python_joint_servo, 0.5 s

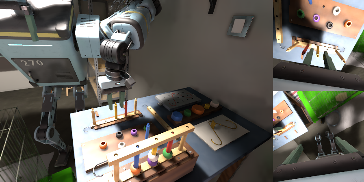R joints 144 1 -66 94 113 -112 101, 362 47 1080, 0 0 -100, 0 -100 0, 110. L joints 3 127 17 121 110 -59 57, 432 357 845, 0 0 -100, 28 -96 0, 34. Torso joints 304. Base. Camera 867 341 1153, -85 19 -48, 18 98 5
right.servo_j([2.506, 0.026, -1.144, 1.638, 1.975, -1.953, 1.767])
right.gripper.move(0.110)
left.servo_j([0.060, 2.222, 0.290, 2.119, 1.924, -1.027, 0.998])
left.gripper.move(0.034)
torso.move(0.304)
base.move(0.000, 0.000, 0.000)

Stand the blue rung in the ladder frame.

left.servo_j([-0.086, 2.260, 0.406, 1.719, 2.074, -1.154, 0.690])
